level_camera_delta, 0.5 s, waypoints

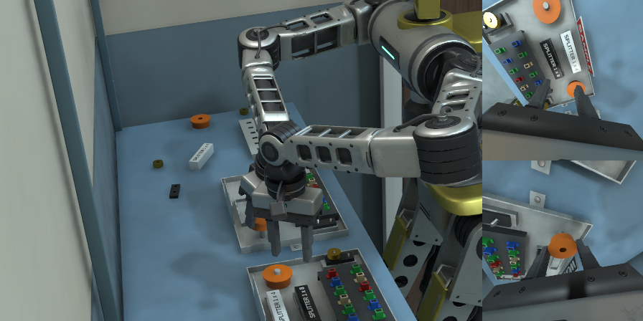R -40 840 1385, -22 94 26, -77 0 -63, 51. L 12 785 1168, 0 100 0, -91 0 41, 47. Base. Camera 897, -4 46 89, 100 10 0

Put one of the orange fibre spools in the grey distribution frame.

R500525500500500500496 B500500500
